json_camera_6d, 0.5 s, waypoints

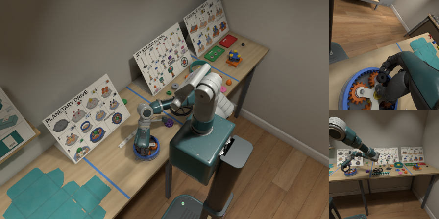R -96 211 1469, 0 62 79, -15 78 -61, 31, tips 16 24 124, 24 70 125, 6 70 125, -10 40 66, -21 39 60. Base. Camera 1351, 0 -61 -79
{"arm": {"position": [-0.096, 0.211, 1.469], "rotation": [0.989, 0.112, -0.092, -0.145, 0.780, -0.609], "gripper": 0.031, "thumb": [0.016, 0.024, 0.124], "index": [0.024, 0.070, 0.125], "middle": [0.006, 0.070, 0.125], "ring": [-0.010, 0.040, 0.066], "little": [-0.021, 0.039, 0.060]}, "base": [0.000, 0.000, 0.000]}

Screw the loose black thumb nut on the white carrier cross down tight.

{"arm": {"position": [-0.097, 0.213, 1.470], "rotation": [0.964, -0.211, 0.160, 0.265, 0.757, -0.597], "gripper": 0.029, "thumb": [0.014, 0.026, 0.125], "index": [0.024, 0.067, 0.125], "middle": [0.006, 0.068, 0.125], "ring": [-0.010, 0.040, 0.066], "little": [-0.021, 0.039, 0.060]}, "base": [0.000, 0.000, 0.000]}
